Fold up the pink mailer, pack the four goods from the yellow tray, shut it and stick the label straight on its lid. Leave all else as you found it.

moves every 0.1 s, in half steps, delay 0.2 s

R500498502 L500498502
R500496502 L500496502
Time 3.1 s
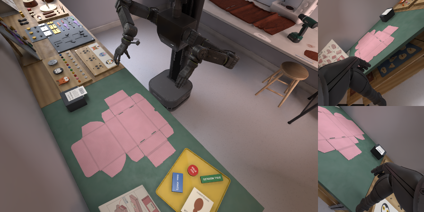C556 R445684467500600500428500430081t513490603i518589604m503590605r489590602l476588586e440632557 L544684422500600500572500570080t513510603i518411604m503410605r489410602l476412586e625670461

R500490502e500492498 L500488502e500490500
R500480504e500482498 L500478504e500480500
R500468504e500468498 L500466504e500468500
R500456504e500458498 L500456504e500456500
R500446502e500450498 L500446502e498448498
R500436502e502444498 L500438502e498442498
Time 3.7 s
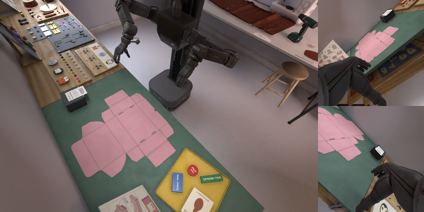C556 R445682467500600500428500430081t513490603i518589604m503590605r489590602l476588586e440629557 L544681422500600500572500570080t513510603i518411604m503410605r489410602l476412586e625667461

R500430502e502442500 L500430502e496440496
R500434502e502442500 L500434504e498442496
R500440504e500444498 L500440504e498442498
R500442504e500444498 L500440502e498442498
R500442504e500444498 L500442502e500442498
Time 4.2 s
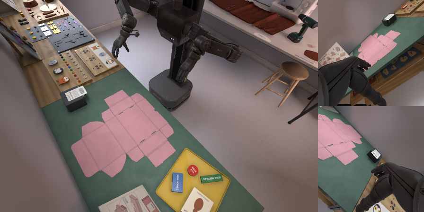C556 R445668467500600500428500430081t513490603i518589604m503590605r489590602l476588586e441615557 L544667422500600500572500570080t513510603i518411604m503410605r489410602l476412586e625654461

R500440502e502444498 L500440502e498442498
R500444502e502446498 L500444504e500444500
R500448502e500448498 L500446504e500446500
R500446504e500448498 L500446504e500444500
R500444504e500448498 L500442502e498444498
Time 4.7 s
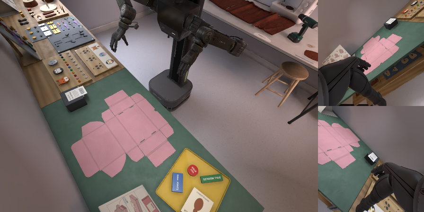C556 R445656467500600500428500430081t513490603i518589604m503590605r489590602l476588586e441604557 L544655422500600500572500570080t513510603i518411604m503410605r489410602l476412586e625642461

R500444504e500448498 L500444502e498446498
R500444504e500448498 L500444502e498446498
R500446502e500448498 L500446504e500446500
R500446502e500448498 L500446504e500446500
R500444504e502446498 L500442504e498444498
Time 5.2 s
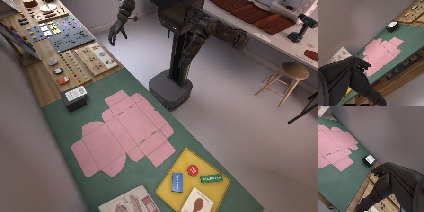C556 R445644467500600500428500430081t513490603i518589604m503590605r489590602l476588586e441592557 L544644422500600500572500570080t513510603i518411604m503410605r489410602l476412586e625630461

R500448504e500448498 L500446504e498446498
R500444504e500446498 L500444504e498444498
R500444502e500446498 L500444504e500444500
R500442502e500446498 L500442502e500442500
R500442504e500446498 L500442502e498442498
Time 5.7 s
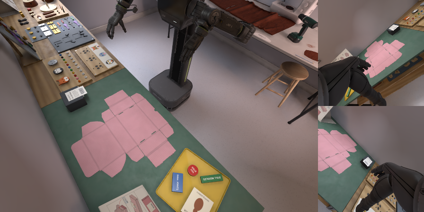C556 R445633467500600500428500430081t513490603i518589604m503590605r489590602l476588586e441581557 L544632422500600500572500570080t513510603i518411604m503410605r489410602l476412586e625619461

R500444504e500446498 L500444502e498444498
R500450504e500448498 L500450504e500446500
R500460504e500454496 L500460504e502452502
R500472504e500468496 L500472504e502464502
hold
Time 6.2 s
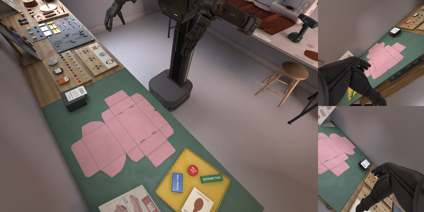C556 R445622467500600500428500430081t513490603i518589604m503590605r489590602l476588586e440570557 L544621422500600500572500570080t513510603i518411604m503410605r489410602l476412586e625608461

hold
hold
hold
B501501500
L500496504 B503507499
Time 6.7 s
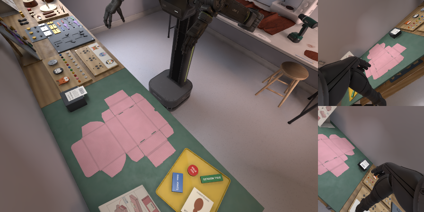C556 R445620467500600500428500430081t513490603i518589604m503590605r489590602l476588586e440567557 L544619422500600500572500570080t513510603i518411604m503410605r489410602l476412586e625605461

B506515498
B509523497
B512530497
B515537496
B517543495
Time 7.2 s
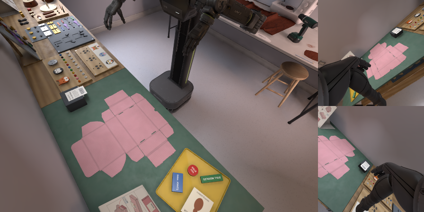C556 R447620461500600500428500431081t513490603i518589604m503590605r489590602l476588586e443567552 L545618415500600500572500569080t513510603i518411604m503410605r489410602l476412586e627605455

B519548495
B521553494
B523556494
B524558493
B525559493
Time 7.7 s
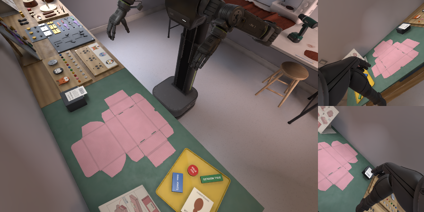C556 R457620434500600500426500432081t513490603i518589604m503590605r489590602l476588586e455567523 L554619386500600500574500568080t513510603i518411604m503410605r489410602l476412586e637605422

B524560493
B524559494
B523556494
B521552494
B519548494
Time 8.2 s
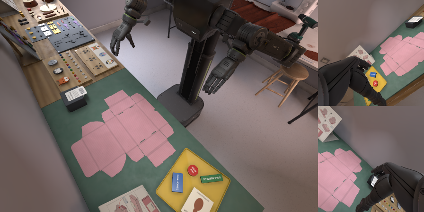C556 R467620403500600500425500434081t513490603i518589604m503590605r489590602l476588586e466567494 L562619353500600500575500566080t513510603i518411604m503410605r489410602l476412586e646605388

B518544495
B515538496
B512531497
B509523497
B507515498
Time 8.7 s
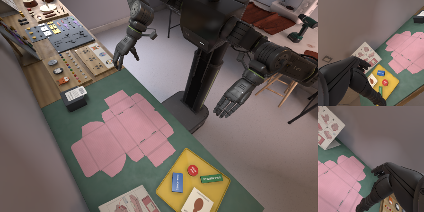C556 R473620382500600501424500436081t513490603i518589604m503590605r489590602l476588586e474567473 L568619330500600500576500564080t513510603i518411604m503410605r489410602l476412586e652605364

B503507499
hold
hold
hold
hold
